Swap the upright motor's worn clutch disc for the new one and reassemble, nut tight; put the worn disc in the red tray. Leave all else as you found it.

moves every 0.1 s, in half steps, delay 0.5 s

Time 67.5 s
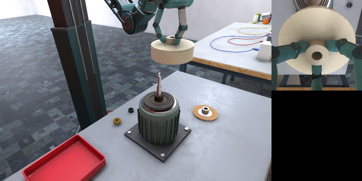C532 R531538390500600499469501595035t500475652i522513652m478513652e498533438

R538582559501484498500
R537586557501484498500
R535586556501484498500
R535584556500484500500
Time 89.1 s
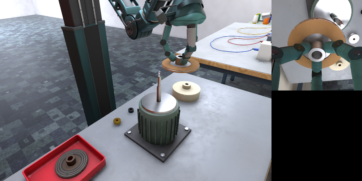C532 R530545365500600500483500599024t500480652i518510652m483510652e502534422

hold
B499500500
B491500500
R500498500 B477500500
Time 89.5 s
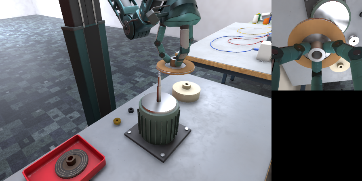C532 R527545363500600500486500599024t500480652i518510652m483510652e500533420

B467500501
B468500502
B480500502
hold
hold
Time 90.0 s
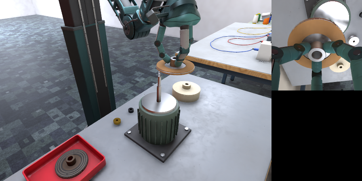C532 R527545363500600500486500599024t500480652i518510652m483510652e499533421

hold
hold
hold
hold
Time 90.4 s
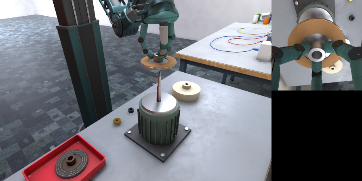C532 R515544371501600500486500599024t500480652i518510652m483510652e489533428

hold
hold
hold
Ri482491490
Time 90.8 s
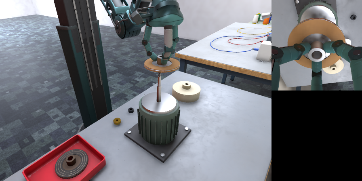C532 R518546369500600501485499599024t500480652i518510652m483510652e490533428

R498498504
R498506502
R502518500
R502528498
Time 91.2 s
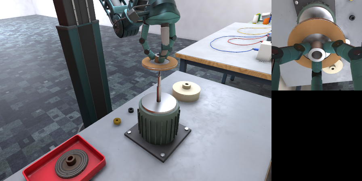C532 R517545370500600500486500599024t500480652i518510652m483510652e489533428

R502532500
R500538502
R500542502t500512495i482491491
R500546502i482491491
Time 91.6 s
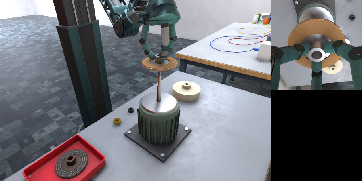C532 R517545370500600500486500599024t500480652i518510652m483510652e489533428

R500546500i482491491
R500546500i482491491
R500546500i482491490
R498546500i482491490
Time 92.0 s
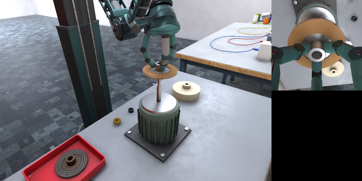C532 R517552370500600500486500599024t500480652i518510652m483510652e488537430

R500546500i482491490
R500546502i482491491
R500544502i482491491
R500540500i482491491
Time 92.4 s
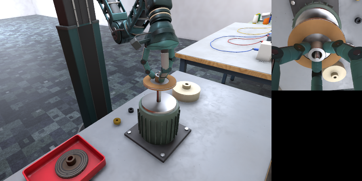C532 R517562370500600500486500599024t500480652i518510652m483510652e486541434

R500532500i482491490
R500522500i482491490
R500512500i482491490m518490490
R500504500i482491490
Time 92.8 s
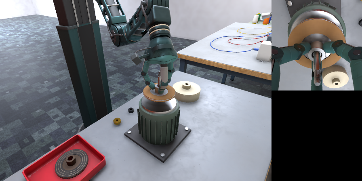C532 R517572370500600500486500599024t500480652i518510652m483510652e484545437

Ri482491490
Ri482491490
Ri482491490
Rt500508496i488494494m512493494
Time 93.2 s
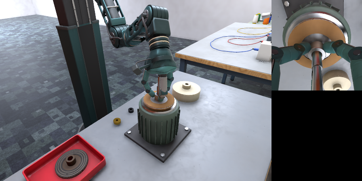C532 R517580370500600500486500599024t500480652i518510652m483510652e483547439

R500500500500498500500t500502499i497499499m503498499
Rt500499500i501500500m499500500
R500500500500498500500t500499500i501501500m499501500
R500496500t500498500i501501500m499501500
R500486500t500498500i502501500m498501500
R500468500500502500500t500493500i506503500m493504500
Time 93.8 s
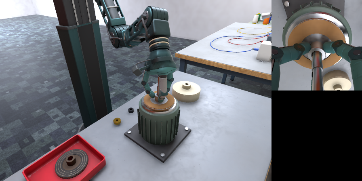C532 R517580370500600500486500599024t500479652i518510652m483510652e483547439

R500444500t500488500i510506500m489506500
R500426500t500484500i514508500m486508500
R500414500t500482500i516509500m484509500
R500412500i512507500
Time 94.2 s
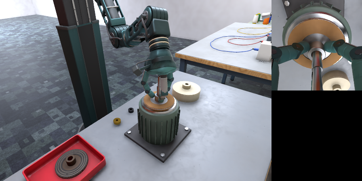C532 R517579370500600500484500599029t500477652i520511652m480511653e482547439

R500414500
R503422506
R514442522500496500500
R528466540500490500500
